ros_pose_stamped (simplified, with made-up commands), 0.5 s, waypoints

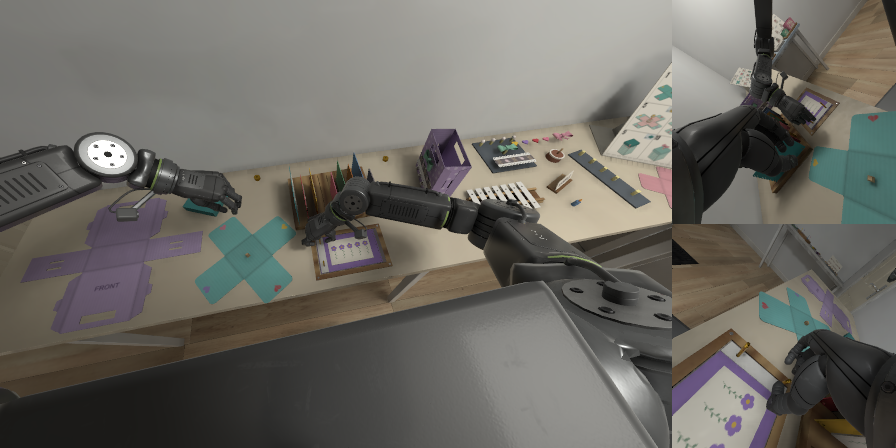R 394 -24 836, -1 0 -100, -4 100 0, 16, tips 14 19 90, 14 60 92, 5 36 62, -8 34 55, -18 33 49. L 440 165 1004, 10 -14 -98, 16 98 -13, 11, tips 12 -27 105, 20 -51 106, 5 -51 105, -8 -34 55, -18 -33 50. Base. Head -12 60. Camera 119 -13 1421, 49 -10 -87, -20 -98 0
right_pose: {position: {x: 0.3941, y: -0.0239, z: 0.8360}, orientation: {x: 0.019, y: -1.000, z: -0.002, w: 0.007}}
right_gripper: {position: 0.0163}
right_thumb: {thumb_x: 0.0141, thumb_y: 0.0193, thumb_z: 0.0904}
right_index: {index_x: 0.0141, index_y: 0.0600, index_z: 0.0915}
right_middle: {middle_x: 0.0053, middle_y: 0.0363, middle_z: 0.0620}
right_ring: {ring_x: -0.0079, ring_y: 0.0336, ring_z: 0.0550}
right_little: {little_x: -0.0177, little_y: 0.0326, little_z: 0.0490}
left_pose: {position: {x: 0.4401, y: 0.1654, z: 1.0037}, orientation: {x: 0.075, y: 0.993, z: -0.068, w: 0.057}}
left_gripper: {position: 0.0112}
left_thumb: {thumb_x: 0.0122, thumb_y: -0.0275, thumb_z: 0.1046}
left_index: {index_x: 0.0196, index_y: -0.0512, index_z: 0.1057}
left_middle: {middle_x: 0.0050, middle_y: -0.0512, middle_z: 0.1051}
left_ring: {ring_x: -0.0079, ring_y: -0.0338, ring_z: 0.0551}
left_little: {little_x: -0.0183, little_y: -0.0326, little_z: 0.0500}
base: {forward: 0.0000, left: 0.0000, turn_left: 0.000}
head: {pan: -0.205, tilt: 1.048}

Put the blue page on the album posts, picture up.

right_pose: {position: {x: 0.4190, y: -0.0088, z: 0.8639}, orientation: {x: 0.002, y: -1.000, z: -0.001, w: 0.025}}
right_gripper: {position: 0.0168}
right_thumb: {thumb_x: 0.0141, thumb_y: 0.0192, thumb_z: 0.0904}
right_index: {index_x: 0.0141, index_y: 0.0601, index_z: 0.0915}
right_middle: {middle_x: 0.0053, middle_y: 0.0364, middle_z: 0.0621}
right_ring: {ring_x: -0.0080, ring_y: 0.0336, ring_z: 0.0552}
right_little: {little_x: -0.0172, little_y: 0.0327, little_z: 0.0494}
left_pose: {position: {x: 0.4400, y: 0.1653, z: 1.0037}, orientation: {x: 0.075, y: 0.993, z: -0.068, w: 0.057}}
left_gripper: {position: 0.0110}
left_thumb: {thumb_x: 0.0123, thumb_y: -0.0277, thumb_z: 0.1046}
left_index: {index_x: 0.0196, index_y: -0.0513, index_z: 0.1057}
left_middle: {middle_x: 0.0050, middle_y: -0.0511, middle_z: 0.1052}
left_ring: {ring_x: -0.0080, ring_y: -0.0341, ring_z: 0.0543}
left_little: {little_x: -0.0182, little_y: -0.0326, little_z: 0.0495}
head: {pan: -0.206, tilt: 1.047}
